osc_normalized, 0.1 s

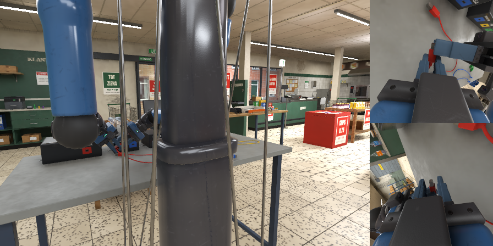R 479 55 82, 0 82 -57, 0 -57 -82, 28. L 444 66 79, 34 -54 -77, 0 -82 57, 16. Base. Camera -471 221 320, 86 -48 -15, -49 -87 -1

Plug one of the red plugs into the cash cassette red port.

[-0.002, -0.038, 0.027, -0.007, 0.003, 0.008, 0.41, 0.000, 0.000, 0.000, 0.000, 0.000, 0.000, 0.99, 0.000, 0.000, 0.000]
